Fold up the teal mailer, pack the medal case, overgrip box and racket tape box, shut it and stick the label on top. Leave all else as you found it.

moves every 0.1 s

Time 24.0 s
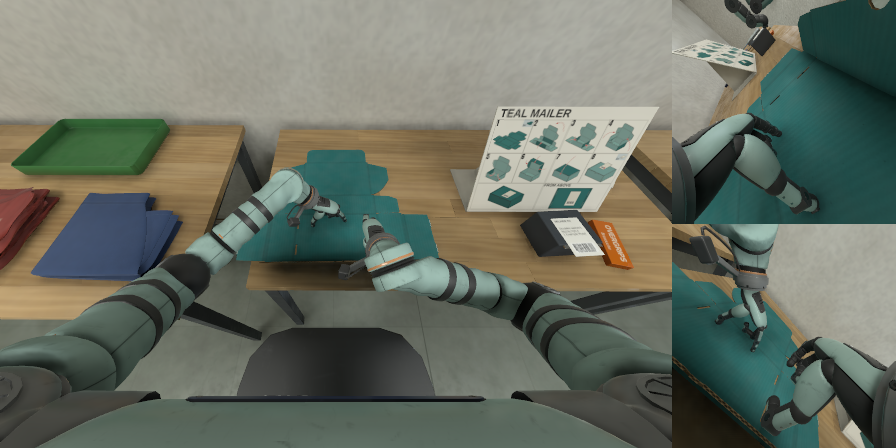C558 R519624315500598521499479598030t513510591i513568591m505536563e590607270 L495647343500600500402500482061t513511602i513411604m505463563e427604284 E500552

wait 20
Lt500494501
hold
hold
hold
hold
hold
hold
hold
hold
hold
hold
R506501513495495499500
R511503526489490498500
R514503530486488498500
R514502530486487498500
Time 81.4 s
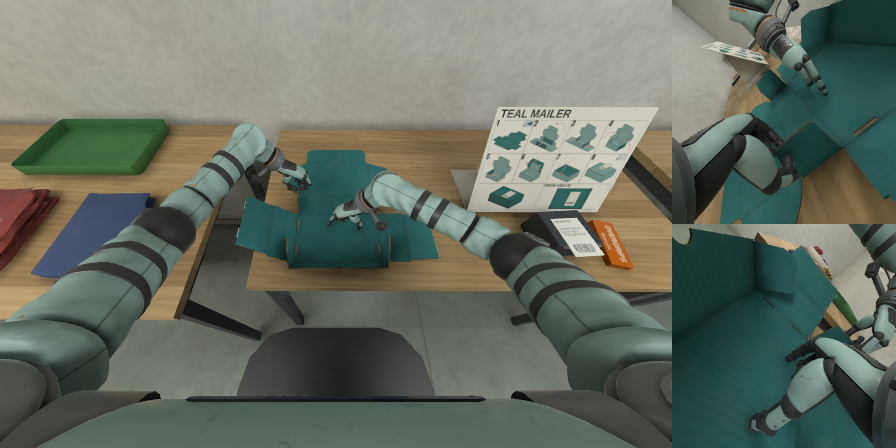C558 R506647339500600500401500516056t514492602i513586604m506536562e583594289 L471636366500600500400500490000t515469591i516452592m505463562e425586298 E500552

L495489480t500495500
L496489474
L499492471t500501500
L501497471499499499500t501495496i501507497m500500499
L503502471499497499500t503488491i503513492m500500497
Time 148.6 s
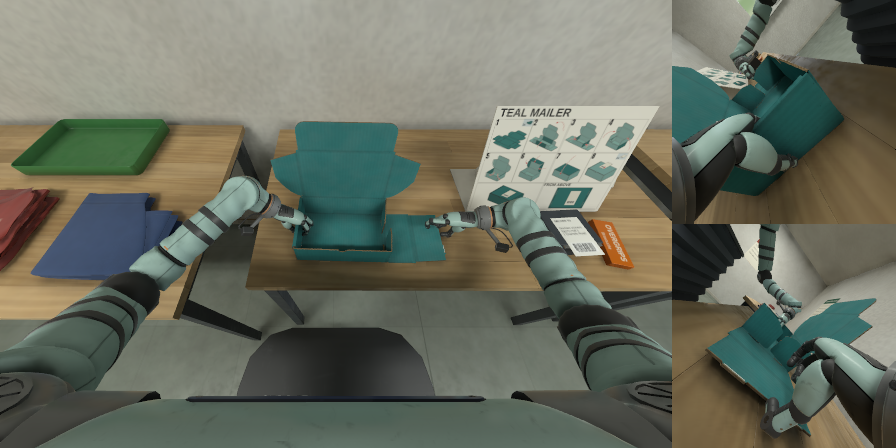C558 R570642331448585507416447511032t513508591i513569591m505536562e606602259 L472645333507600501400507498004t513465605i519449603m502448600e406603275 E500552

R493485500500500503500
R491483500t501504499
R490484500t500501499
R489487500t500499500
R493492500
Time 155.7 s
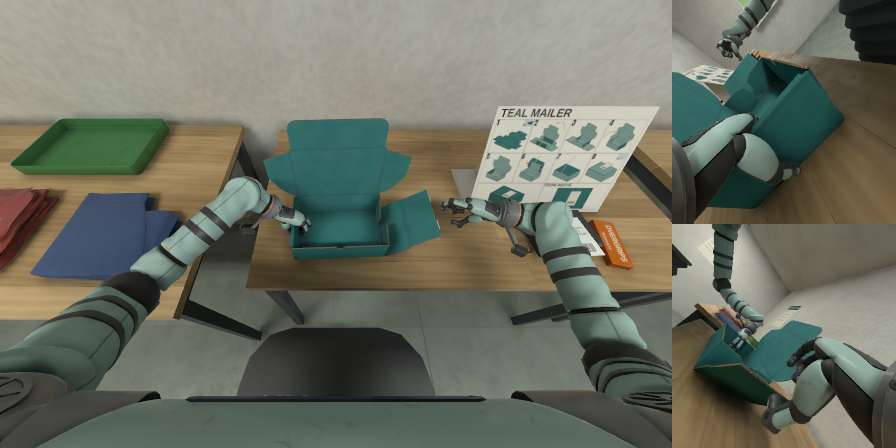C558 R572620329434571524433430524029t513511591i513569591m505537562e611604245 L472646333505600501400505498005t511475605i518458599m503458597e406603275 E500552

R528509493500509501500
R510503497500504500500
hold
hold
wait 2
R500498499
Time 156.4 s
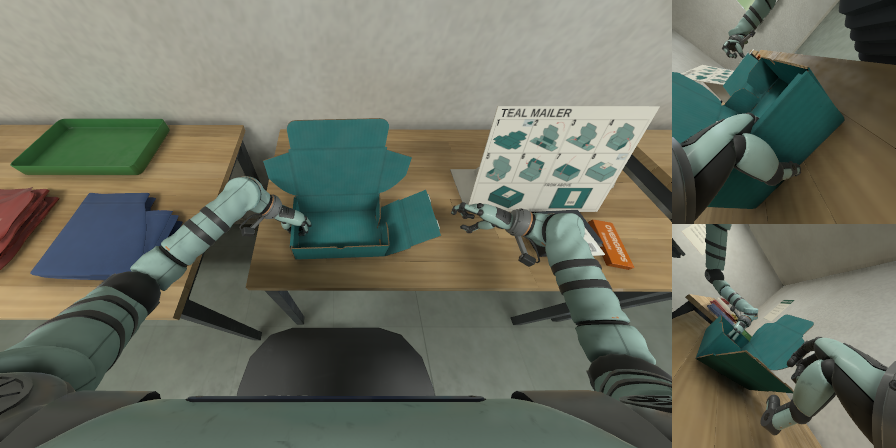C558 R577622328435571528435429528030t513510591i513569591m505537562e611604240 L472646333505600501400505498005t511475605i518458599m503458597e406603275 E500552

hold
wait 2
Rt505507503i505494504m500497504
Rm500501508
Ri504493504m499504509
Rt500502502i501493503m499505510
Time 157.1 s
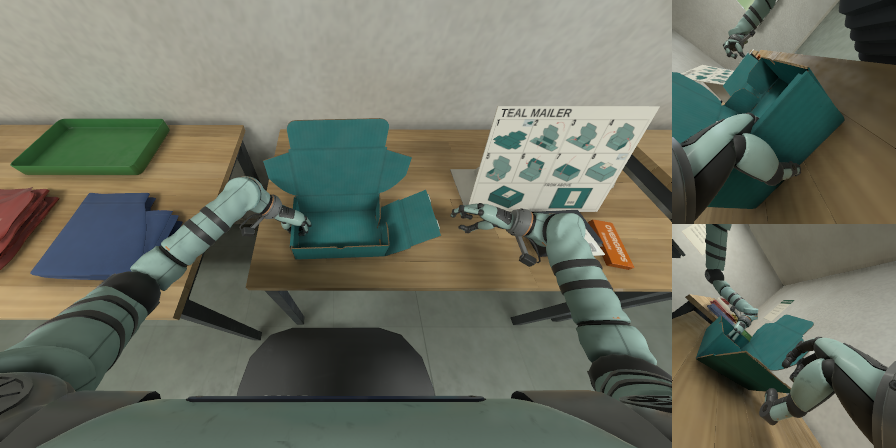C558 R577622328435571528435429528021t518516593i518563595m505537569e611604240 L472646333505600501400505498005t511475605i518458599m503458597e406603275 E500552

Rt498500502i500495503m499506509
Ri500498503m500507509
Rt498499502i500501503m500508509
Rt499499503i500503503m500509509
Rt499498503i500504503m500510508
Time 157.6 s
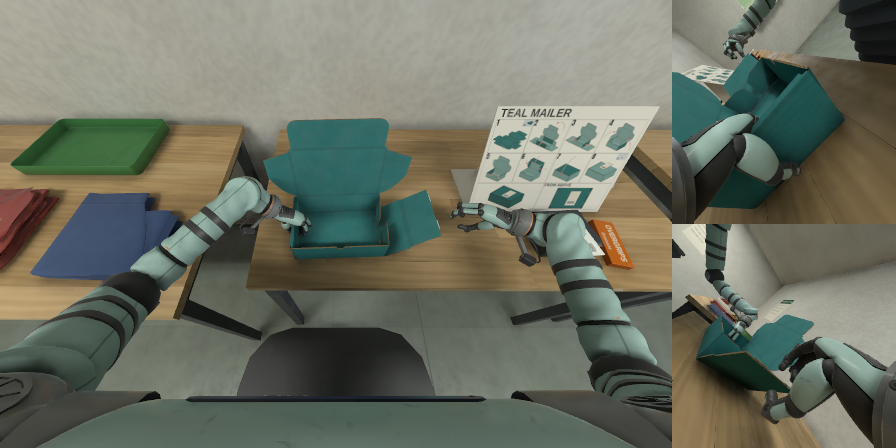C558 R577622328435571528435429528026t515516597i518561600m504547584e611604240 L472646333505600501400505498005t511475605i518458599m503458597e406603275 E500552

Ri500505502m500511507
Rt499498502i500505502m500510506
Rt499497503i500505502m500507505
R500501501499499500500t499496503i500504502m500505505
R506510508496495503500t500495503i500504501m500503504
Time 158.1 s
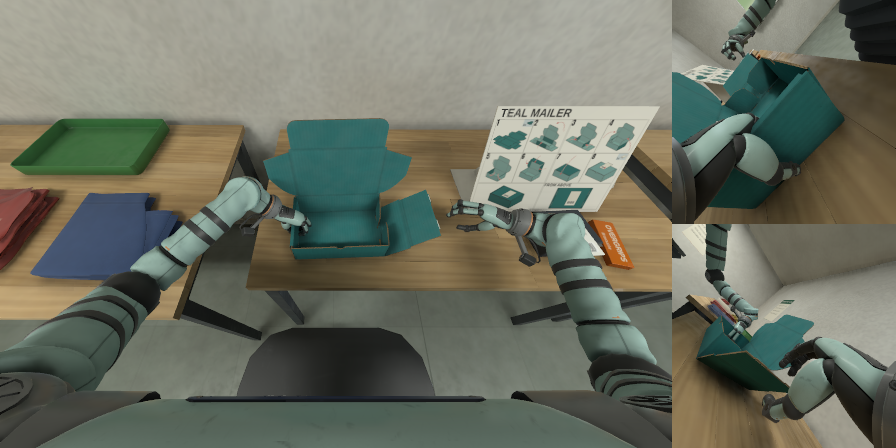C558 R577622328435571527435429528040t514512601i518569604m504561593e611604241 L472646333505600501400505498005t511475605i518458599m503457597e406603275 E500552

R509519514493491505500t500495503i500505501m500503504e490498540
R500521512493492503500t499494502i500505501m500504504e482504535
R488519506496496501500m500504504e481509520
R481512501498498500500t499497501m499504504e485510506
R477503498m499504503e489509498
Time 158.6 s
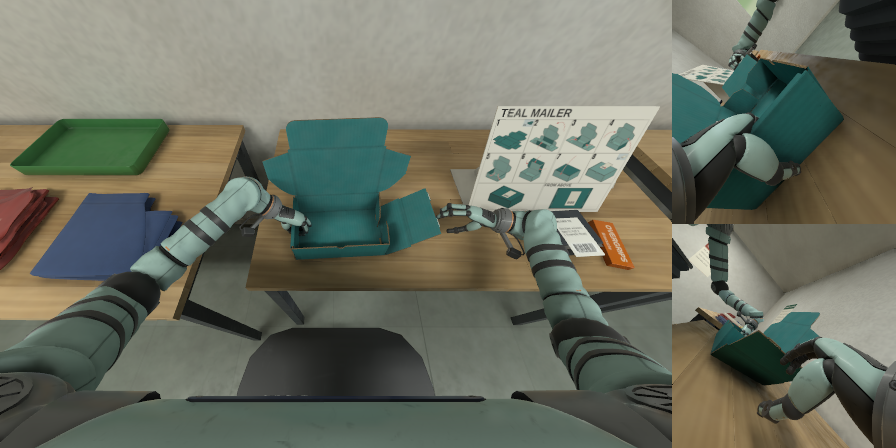C558 R575633332428568513436428527053t513505604i518575605m504567600e603607254 L472646332505600501400505498005t512475604i518457599m503457597e406603274 E500552

R475492499m500504503e493507493
R474484499m500504503e496505493
R472481499501499498500m500504503
R470482500501498496500m500504502
R468485501500497493500
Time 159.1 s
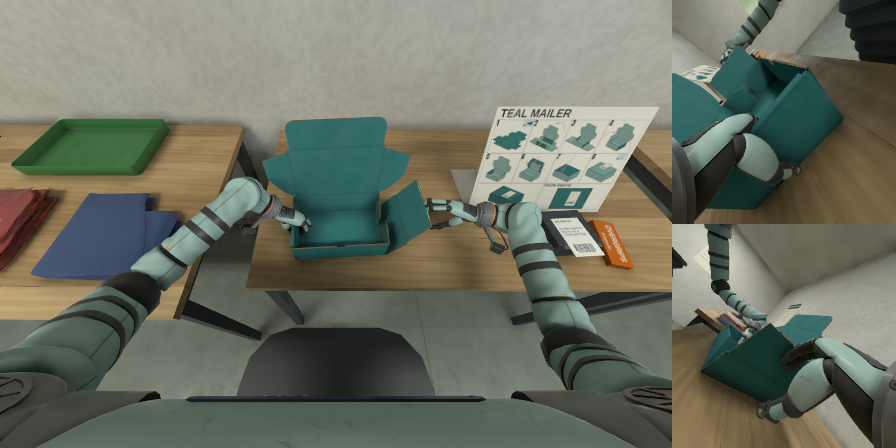C558 R560626332431571513433430526057t513504605i518574605m503573605e601610251 L473646333505600501400505498005t512475604i518457599m503457597e407603275 E500552

R466488502500497492500
R465493502501496492500
R465496502502496492500i499500500
R467500501503496491500
R471502501504496491500
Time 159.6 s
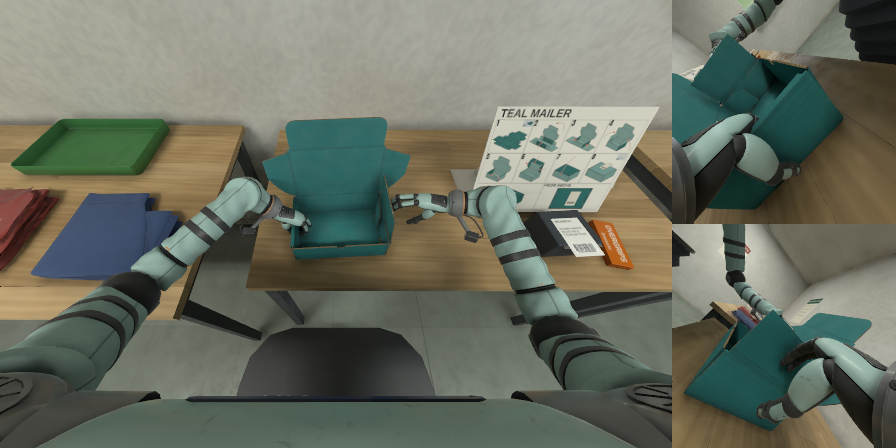C558 R542624333443581510421442519057t512504605i517573605m504574605e598610256 L473646333505600501400505498005t512475604i518457599m503457597e407603275 E500552

R483502500
R493500499i501504500
Ri502508500
Ri503510500
R499500500500500499500i504511499
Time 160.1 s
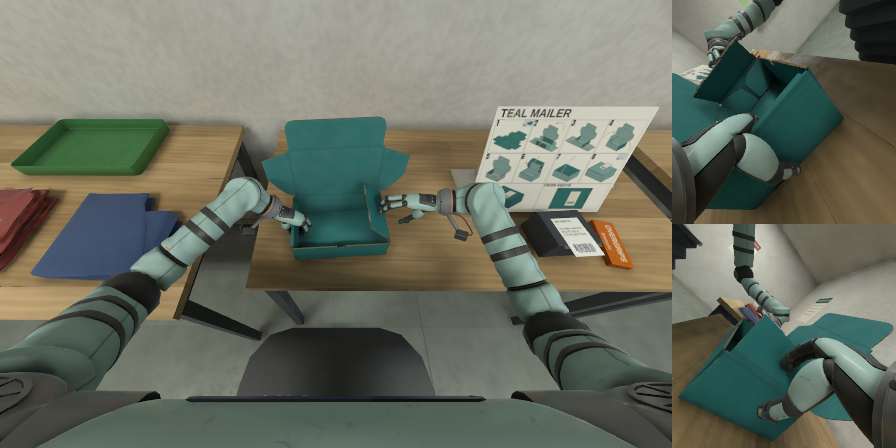C558 R538624333446583511418445516058t512504605i518575606m504574605e596610258 L472646333505600501400505498005t512475604i518457599m503457597e406603275 E500552

R498501500500499498500i503510499
R492507502499496494500i501505499
R486513504498493488500i499499500
R486513505498492485500
R490512504499492485500m500501501
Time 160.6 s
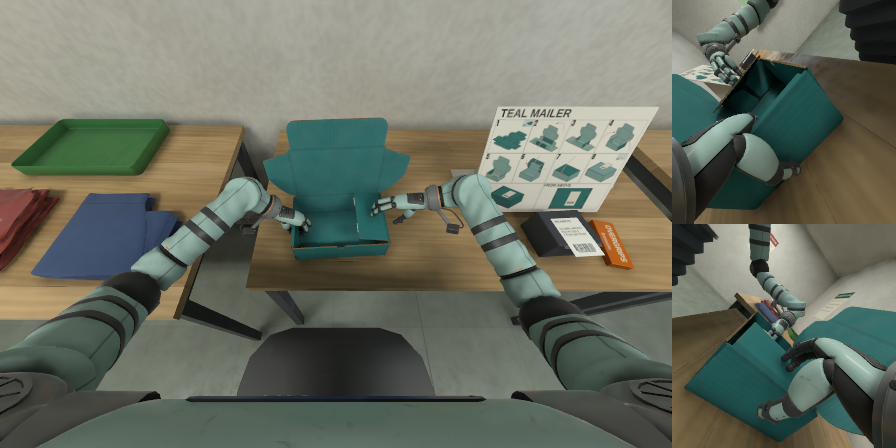C558 R534629335458591504410458509060t512504605i519580605m504574604e595607265 L473646333505600501400505498005t512475604i518457599m503457597e407603275 E500552

R494512502499493485500m499502502
R496512501499493484500m499502502
R497510501500495483500m499500502
R497509501500498483500m500497501
R498509500500499483500m500494500
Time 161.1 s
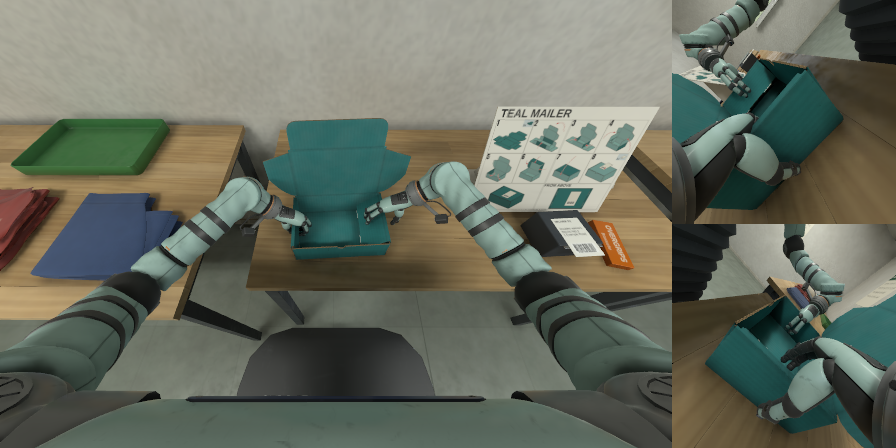C558 R532636336487599500401487500061t512504605i519579605m503577607e593602274 L473646333505600501400505498005t512475604i518457599m503457597e407603275 E500552

R498510500500500483500m501491498
R498510500500500483500
R498508499500500483500m502495497
R499504499500500490500m501500498
R500500500500500497500m501504500
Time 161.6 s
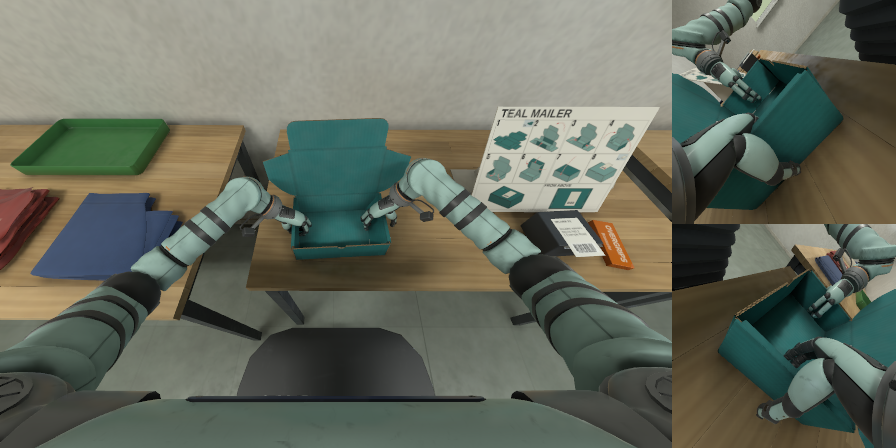C558 R532641336515599500401515500058t512504605i519579605m504570603e591598280 L473646333505600501400505498005t512475604i518457599m503457597e407603274 E500552

Rm500509502
Rm499507502
R500500499m497505502
Rm496500503
Rt500506500i499497500m498501501
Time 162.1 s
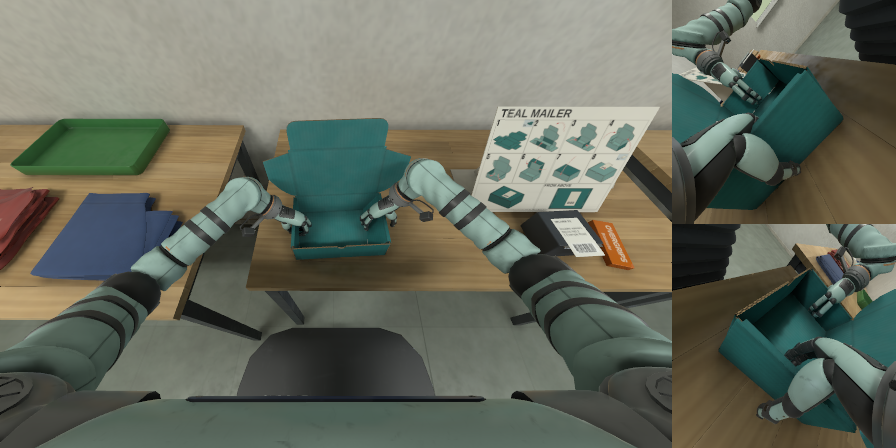C558 R532641336515599500401515500063t512504605i519579605m502580606e591598280 L473646333505600501400505498005t512475604i518457599m503457597e407603274 E500552

Rt500519500i499483500m501500500
Rt499522500i501491502m502501499
Rt500520499i502483499m502488499
Rt501518498i502483498m500486500
Rt501513498i502483498m500485499
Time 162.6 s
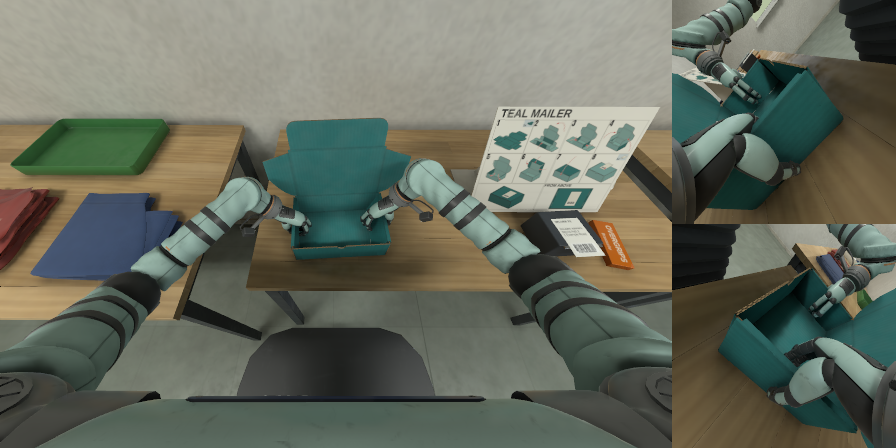C558 R532641336515599500401515500029t512526605i520565606m503571606e591598280 L473646332505600501400505498005t512475604i518457599m503457597e407603274 E500552

Rt503522494i500483496m500484496
Rt504525492i499484496m500484495
Rt503526491m500485494
Ri497486496m500485494
Rt502526491m501485494
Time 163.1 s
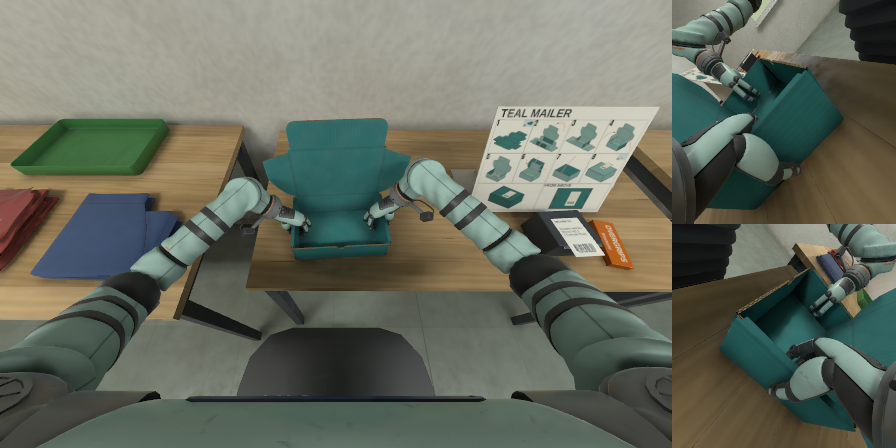C558 R533641336515599500401515500016t513529605i522557604m503558603e591598280 L472646332505600501400505498005t512475604i518457599m503457597e406603274 E500552

Rm501486493
hold
hold
hold
Rt503507496i499493497m501490497
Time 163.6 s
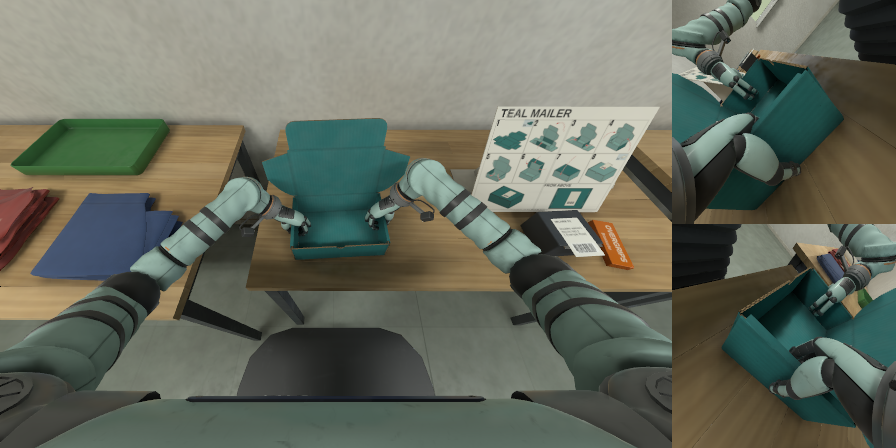C558 R533641336516599500401516500006t512532605i520550603m503551600e591598280 L472646333505600501400505498005t512475604i518458599m503458597e406603274 E500552

Rt503505496i499492496
R497498499500500504500i498491496e497505497
R499497499500500507500t503512494i498492496m500493497
R501498499500500505500t503520491i498492496m500493497
Rt503522492i498492496m500493497
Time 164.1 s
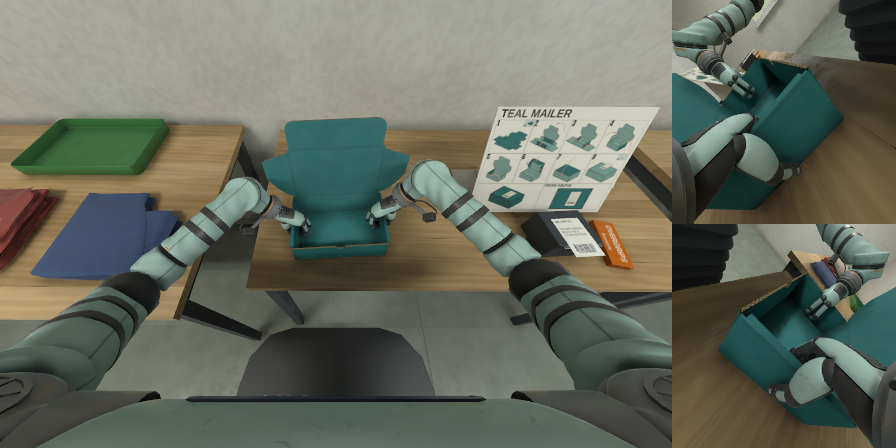C558 R532641336509600500400509499004t513529604i519545600m503546600e591600278 L472646333505600501400505498005t512475604i518458599m503458597e407603274 E500552

R500499500
hold
hold
R500502500
R500505499
R499506499
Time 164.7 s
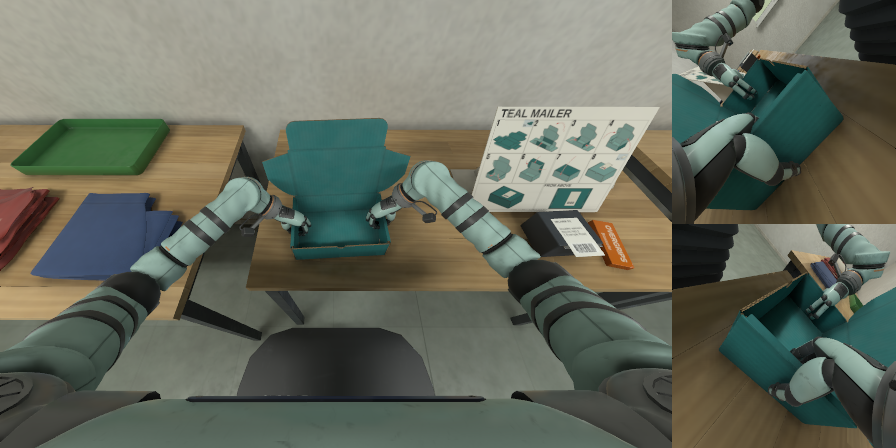C558 R532641336509600500400509499004t512529604i518545600m503546600e591600278 L472646333505600501400505498005t512475604i518457599m503458597e407603275 E500552

R499509499
R500509499
hold
hold
Lt503481494i500502500m502508495
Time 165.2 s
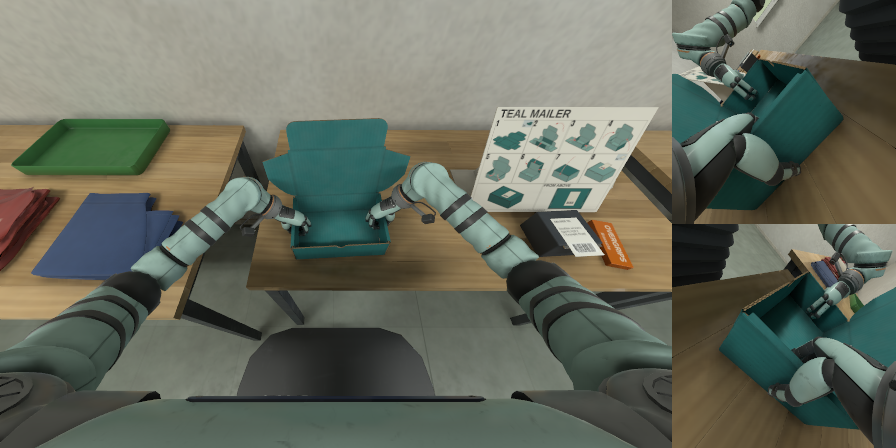C558 R532642336509600501400509500004t512528605i518544599m503546599e591600279 L473646333505600501400505498005t512475604i518457599m503458597e407603275 E500552

Lt502489498i500493504m501504498
Lt502506502i502477509m499489506
Lt500525501i502462506m497469509
Lt499532499i499467502m498460508
Lt501527498i499466499m502468504
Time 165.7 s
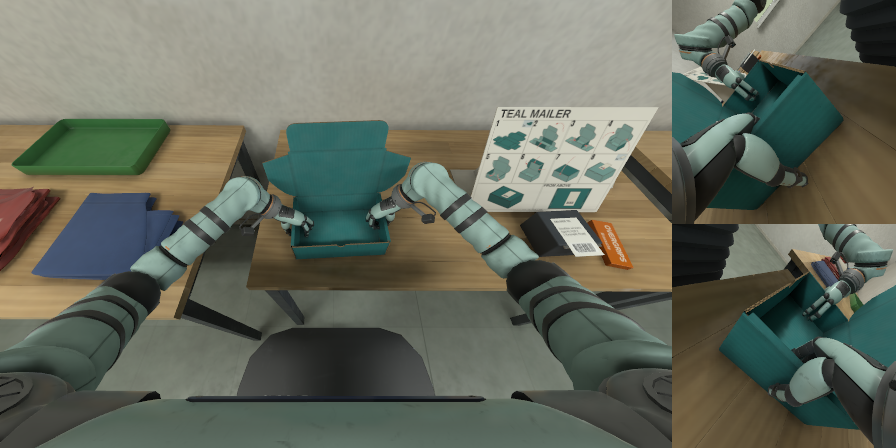C558 R532642337509600501400509500004t512528605i518544599m503546599e591601279 L473646333506600500400506498049t512494606i519432608m500432606e407603275 E500552

Lt501516497i499480497m503483500
Lt501510497i499490497m503487500
Lt501507497i500496498m502487498
Lt500504499m502487498
Lt500501500m501492498
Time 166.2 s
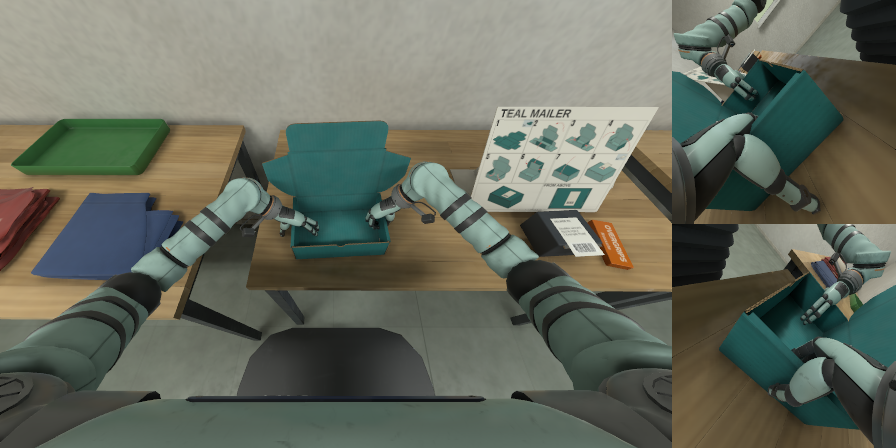C558 R532642336509600501400509500004t512528605i518544599m503546599e591600279 L473647333506600500400506497080t513512602i518411604m504409605e407603275 E500552

Lt500498501i500500501m499500500
L500499500t500491502i500505502m499506501
L498481500500497498500t500487502i500513502m499512501
L496460500500494496500t500486501i500515501m500514501
L495450500500492494500t500487500i500511500m500512500
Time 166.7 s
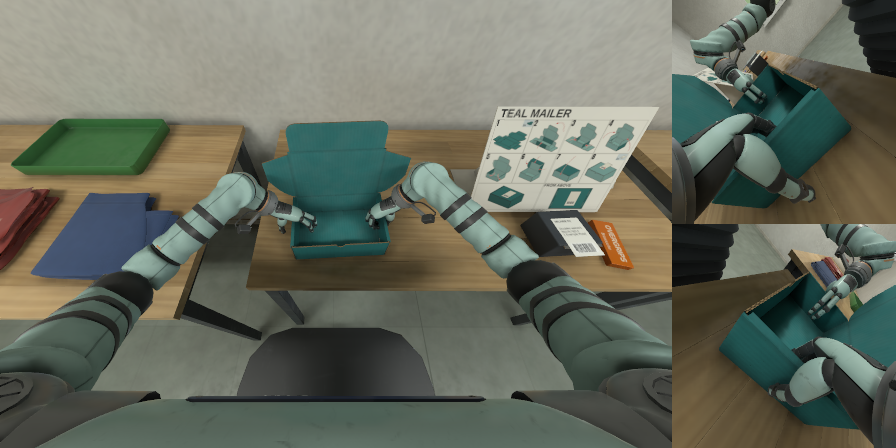C558 R532642336509600500400509499004t512528605i518544599m503546599e591600278 L472638333508600501401508493068t513500605i518423606m503417605e403601275 E500552

L495451501499492492500t500489500i500509500m500512500e484489498
L493461504497491489500t499496500i500504500m500511500e489494496
L490472508495490487500t500496500i500504500m500505500e492498494
L489479510494490486500t500501500i500499500m500500499
L489483509494491485500t500494500i500503500m500501500
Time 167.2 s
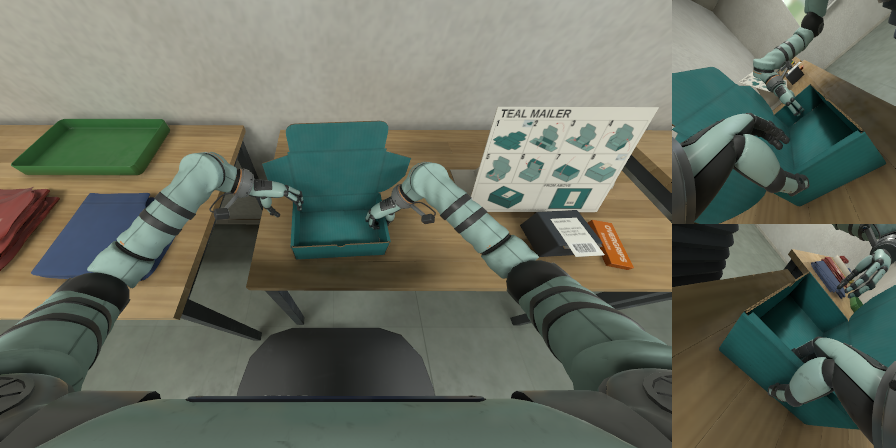C558 R532642336509600500400509500004t512528605i518544599m503546599e591600278 L468619336529596498407527474048t513491605i518431606m504429605e397598272 E500552

L489484509494491485500t500499500i500501500m500502500
L489485509494490486500t500495499i500503499
L490485509494490486500t500501500i500500499
L490485509494491486500i500499500m500501500
L490485509494491486500
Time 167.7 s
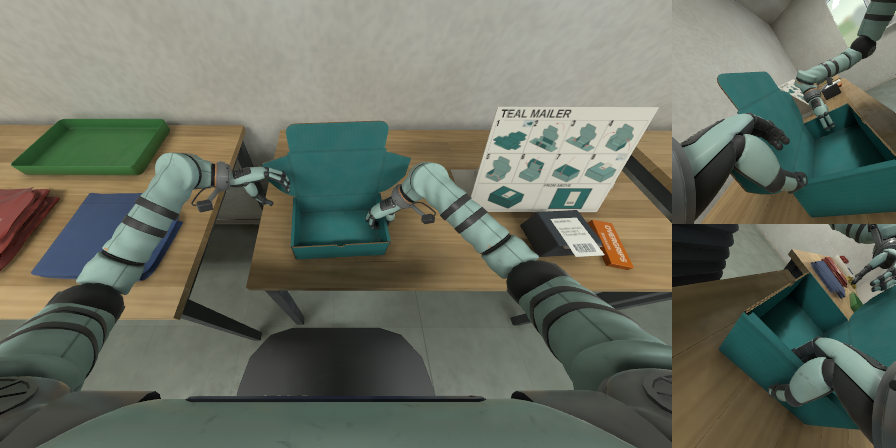C558 R532642336509600500400509500004t512528605i518544599m503546599e591600278 L463610340554584495424547455044t513489604i518432605m504431605e395599268 E500552

L490484509494490486500
L490484509494490486500
L490485509494491486500
L490486509494491486500
L491485508494490486500
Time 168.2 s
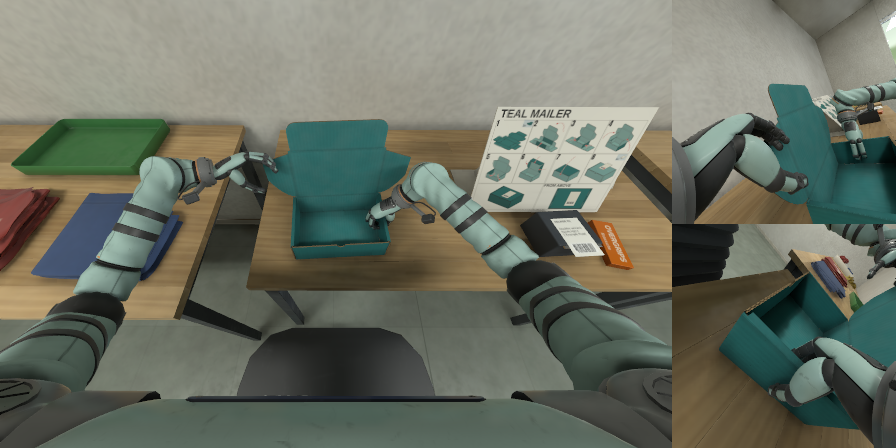C558 R532642336509600500400509500004t512528605i518544599m503546599e591600278 L457601346575566498448557437045t513489605i518431605m504432605e396602265 E500552

L491485508495490485500
L491485509495490485500
L491485509494490486500
L492485508494491486500
L498485508495491486500
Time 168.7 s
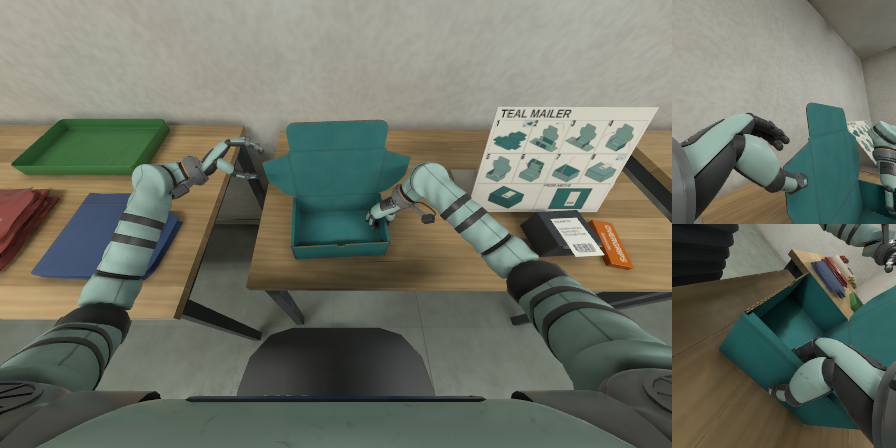C558 R532642336509600500400509500004t512528605i518544599m503546599e591600278 L453593351590543507477560423045t513489605i518431605m504432605e397605261 E500552

L506486509497490486500
L523490508500493490500
L540495505504497495500
L548497504507498498500
L546498504507499499500
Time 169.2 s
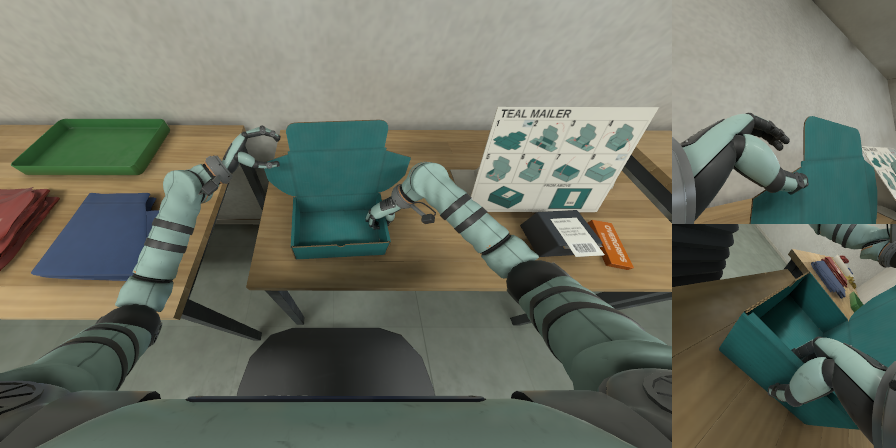C558 R532642336509600500400509500004t512528605i518544599m503546599e591600278 L467588355594528517495564423045t513489605i518431605m504432605e409612263 E500552

L529499502
L511499500
hold
hold
hold
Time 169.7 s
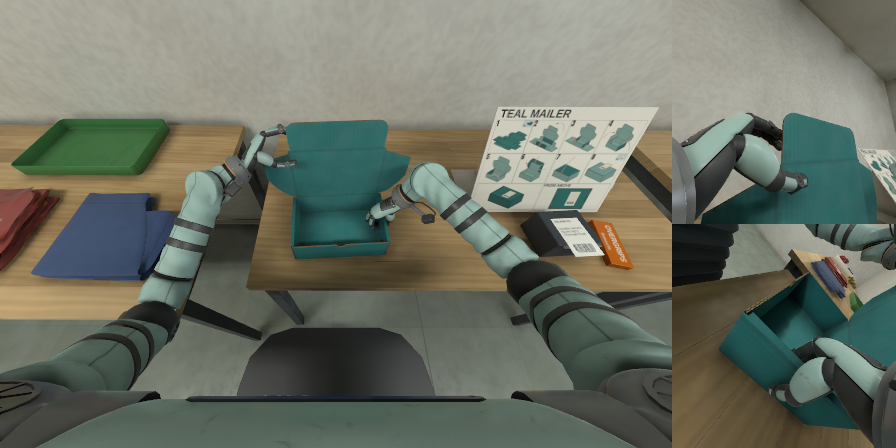C558 R532642336509600500400509500004t512528605i518544599m503546599e591600278 L475588355594527518495566425045t513489605i518431605m504432605e413613264 E500552

hold
L500500501
L500501501
hold
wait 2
L502498499508501502500
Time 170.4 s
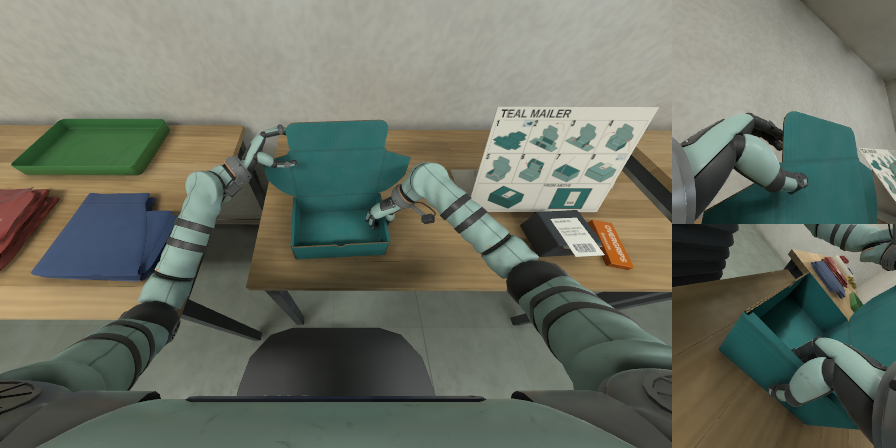C558 R532642336509600500400509500004t512528605i518544599m503546599e591600278 L475588355594527518495566425045t513489605i518431605m504432605e414613264 E500552

L504497498515502504500
L505497498517502505500
L505498498517503505500
L504498498516503505500
L504497498516503505500
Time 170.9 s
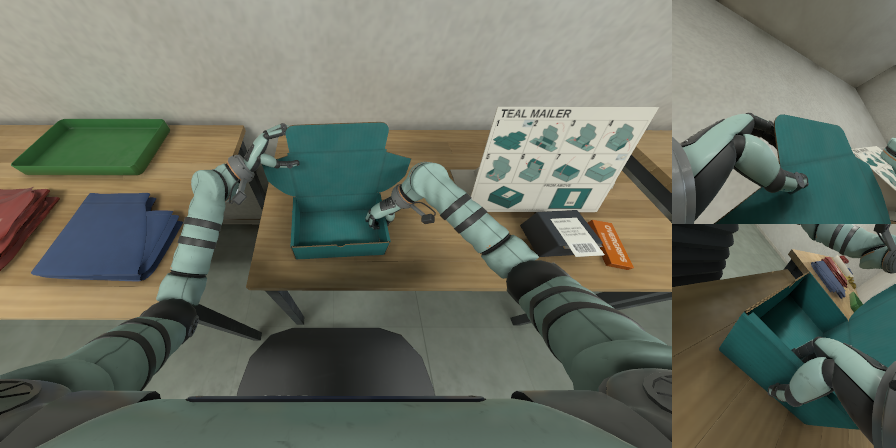C558 R532642336509600500400509500004t512528605i518544599m503546599e591600278 L477587354593529523486585449045t513489605i518431605m504432605e421615266 E500552

L504497498516503505500
L504498497516503505500
L503499496516503505500
L503499496517503506500
L503500496517504506500t497500500
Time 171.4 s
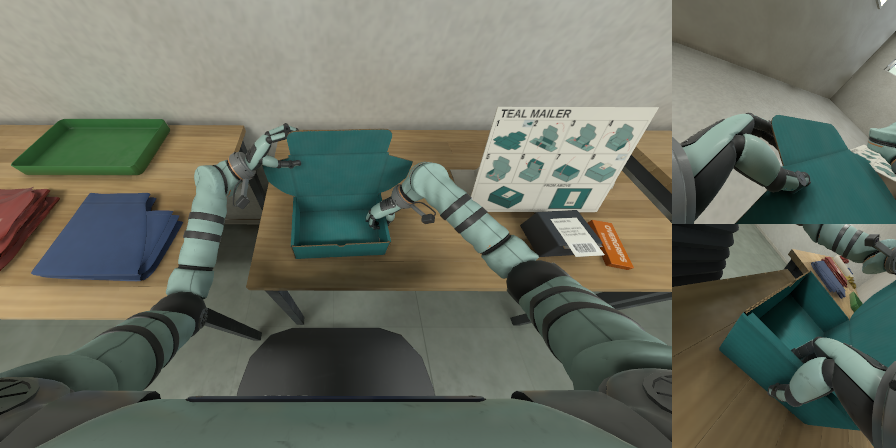C558 R532642336509600501400509500004t512528605i518544599m503545599e591600279 L478587353592530527475595479046t516490605i517431605m504432605e425614269 E500552

L503500495516504506500i501501500
L503500495516503507500t493501500
L503500496517503507500t491501499i501502500
L503501496517503507500t489502499
L503501497517503507500t487503499
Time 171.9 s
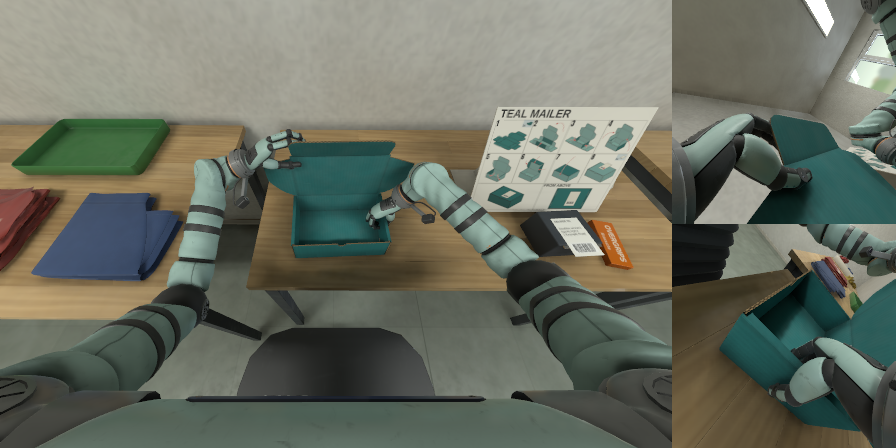C558 R532642336509600501400509500004t512528605i518543599m503545599e591600279 L479587350590531530465593510044t520488604i517431605m504432605e426612272 E500552

L502502497517503508500t486504499i502502500
L502503496517503508500t485504499i502503500
L503502496517503509500t485505499i502502500
L503502496517503509500t485506499
L503502496517503508500t484506499
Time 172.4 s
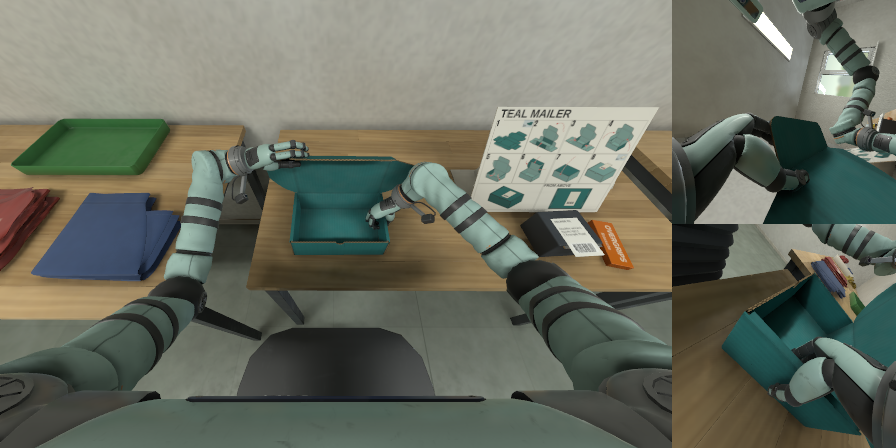C558 R532642336509600500400509500004t512528605i518544599m503545599e591600278 L480588347588533534455581539042t516488604i517434605m504432605e425610275 E500552

L502502496517503508500i503499500
L502502497517503509500t484506498
L502502497517504509500t485505498i503498500
L502502497517504509500t486505498i503497501
Rt502522492 L502503497516504509500
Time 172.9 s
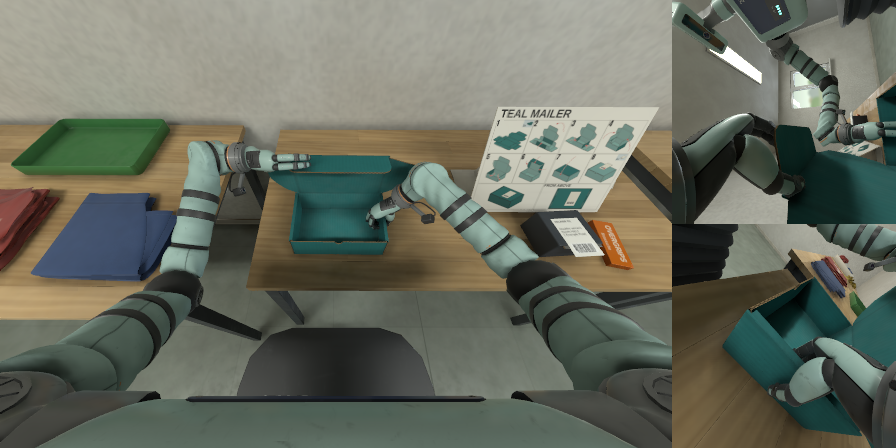C558 R532642336509600500400509500004t513528605i518544599m503545599e591600278 L480589345586534539448558563045t508490604i518433605m504432605e423608278 E500552

L501503498516504509500t492505499
L501503498516504509500t495504499i502498500
L501503498515504509500t497504500
L501502498514503509500t499503500
L501501498509502506500t499502500i501500500
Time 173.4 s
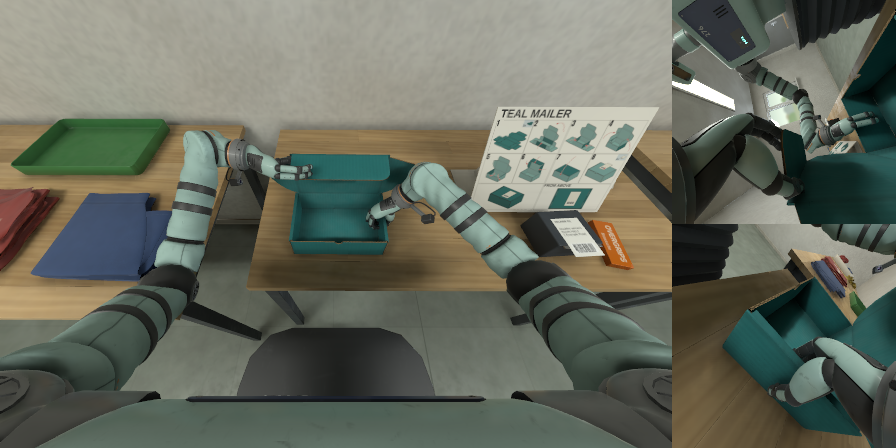C558 R532642336509600500400509500004t512528605i518544599m503545599e591600278 L481591344583535543446529579048t507492604i518430606m504432605e421606279 E500552

Lt503498500i500502500m500501500
Lt504492500i499505500m500503500
Lt504486499i499509499m500504499
Lt503487499
Lt502491499m500503499
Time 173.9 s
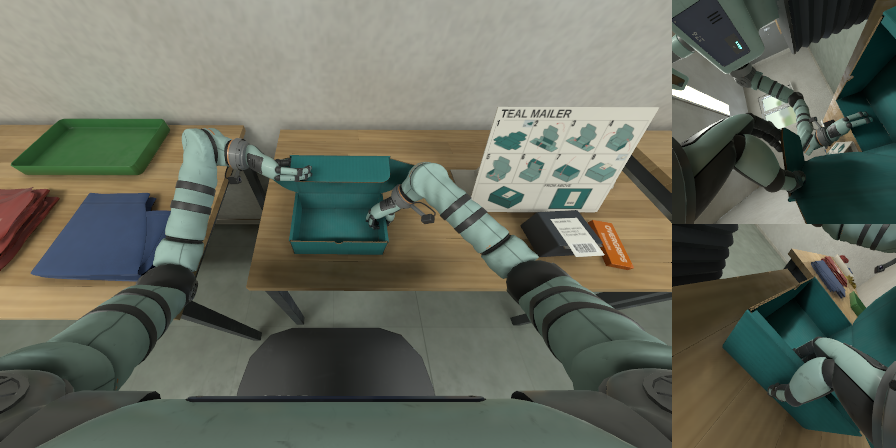C558 R532642336509600500400509500004t512528605i518544599m503545599e591600278 L480591344583536544446526580038t513485604i517432605m504435604e421606280 E500552

Lt501496500m500502500
Rt503522492 Li501506500
Rt502515496i500501502m500498499 Lt499497500m500501501
Rt501496502i501518508m499510505 Li501506500m500501501
Rt501476502i502532508m499522507 Lm500502500
Rt501466500i499540502m500538506
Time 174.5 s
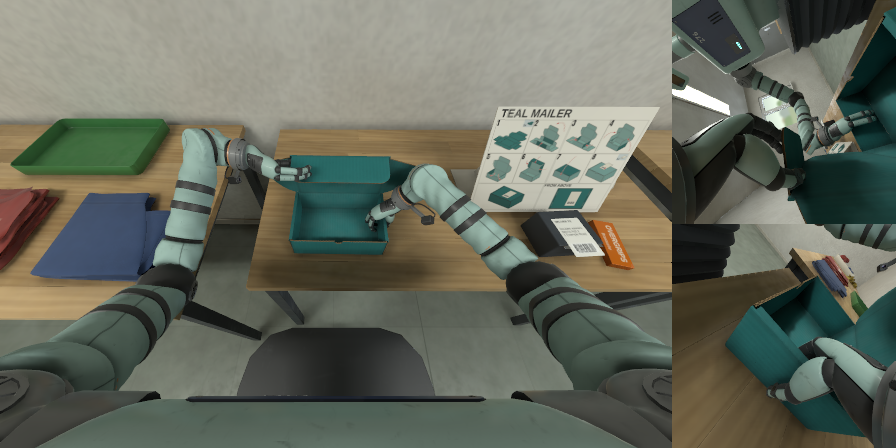C558 R532644336509600500400509499022t513523607i519560607m502554604e590601277 L480591344583536543447526580036t514484604i517433605m504438605e421606279 E500552

Rt500467497m501536502 L501499499t499495500i501507500
Rt500479496i498515497
hold
hold
Rt500504501i500497501m500498500 L485497499494498497500t499496499i500506499
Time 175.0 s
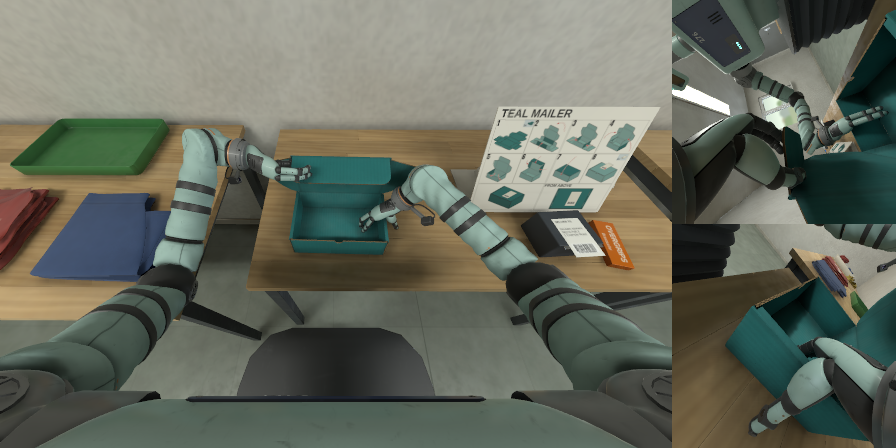C558 R532644335509600500400509500081t513490603i518587605m503589606e591601277 L481591344583536543447526580034t514483605i517434606m504439605e421606279 E500552

Rt500511501i500491500m500491499 L470495499487497495500t499500499i500503499m500498500
Rt500508501i500490500m500489499 L465495498484497495500t498506500i500498500m500493501
Rt499506500i500497499m500490499 L466495498483496495500t499511501i501494500m500491501
Rt499504500i500498500m500495500 L468495497483496497500i501494500m500492500
R501496499500501501500t500508501i500496501 L471496495483497498500i501496500
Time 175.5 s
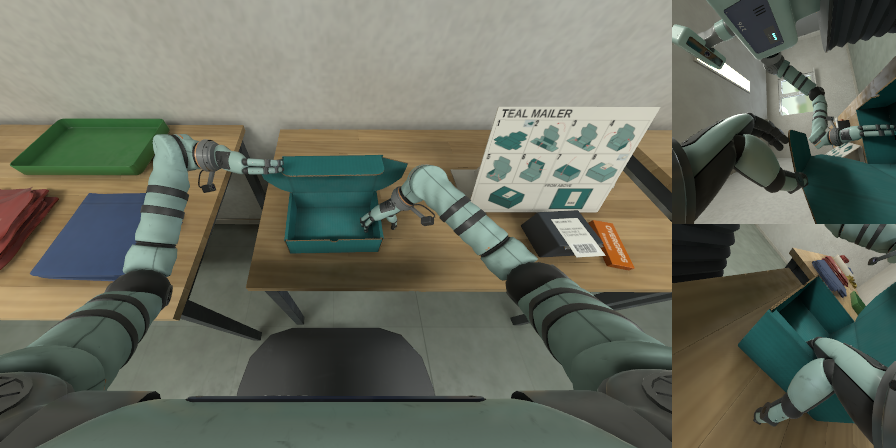C558 R532644335509600500400509500066t513500605i518579605m503577605e591601277 L463589343583541538445553565048t513490605i517429605m504431605e409604275 E500552

R502480499500501507500t500502500i500498500 L473496494482497499500
R504463499501502512500t500505500i500497500m500498500 L475496494482496500500i501500500
R506457498501503514500t500510500i500494500m500495500 L479499492484494500500i500501500
R508459496500503515500t500498500i500501500m500500501 L483502490485492501500
R511467493500506514500e515501486 L487505489486490502500
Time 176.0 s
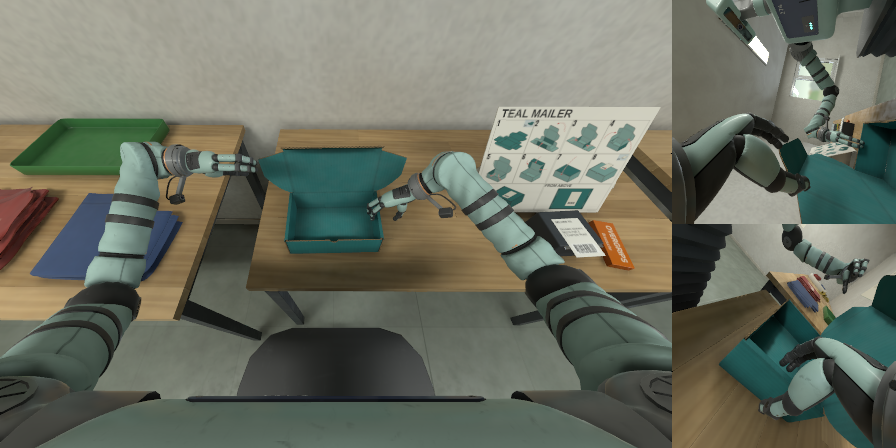C558 R534627335489599501401489504052t513509605i518572606m503574605e598598274 L450590339580552531440570539051t513493605i518428606m504429605e399602268 E500552

R514475489501509512500m500503500e515506477 L490508488487488503500
R517481486502510511500 L494509487488487504500
R518484484502510511500 L496509487489487505500e496509474
R518485484501511511500 L497510487490486504500e497509474
R516486486501510510500 L497511487490486504500e495507474
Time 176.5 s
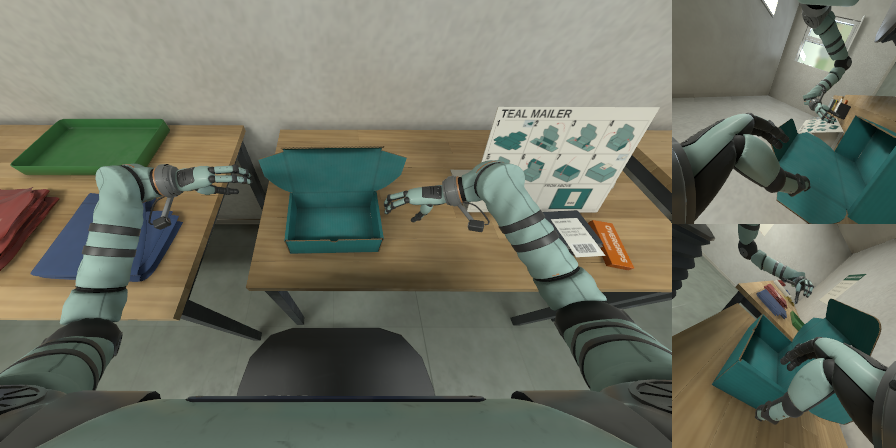C558 R542616328469595509408468522062t513502605i518576606m503577605e607602259 L446596333567565536429570506051t513493605i518429606m504429605e395607253 E500552

R510492491501506506500 L497512487490487505500
R503497497500502502500 L497512488489487505500
L497511488489486505500
L497511488490486505500
L497511487490487504500
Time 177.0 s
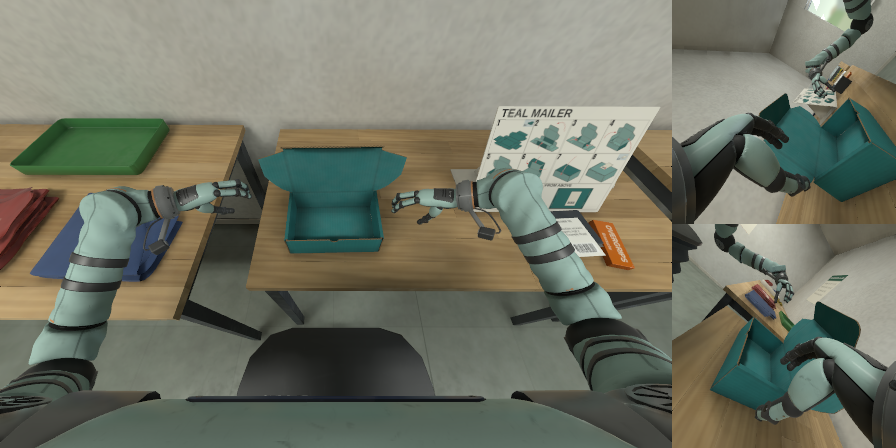C558 R544614326464593511411463526062t513502605i518576606m503577605e608603254 L444603327550578537425561472051t513493605i518429606m504429605e391607240 E500552

L497511487490487504500
L498511488490486505500
L498511488489486505500
L497511488489486505500
L497510489490488504500
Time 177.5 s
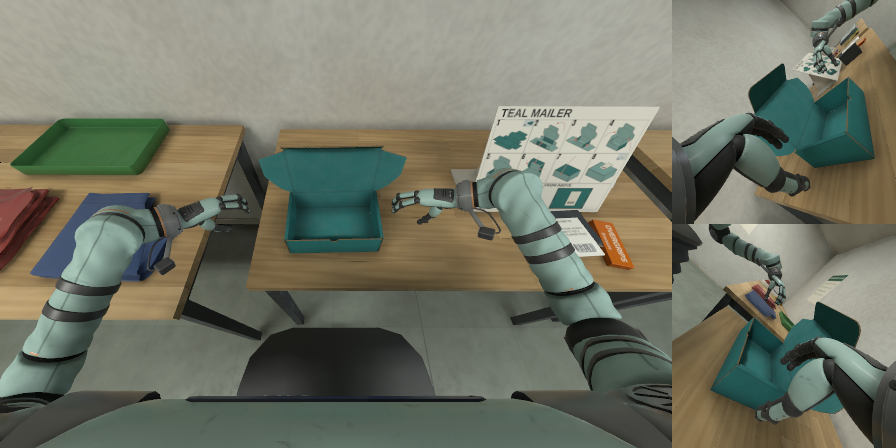C558 R544614327464593511411463526062t513502605i518576606m503577605e608603254 L442610320533589531432545442051t513493605i518429606m504429605e387605230 E500552

L498505493494493503500
hold
hold
hold
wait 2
L500498498
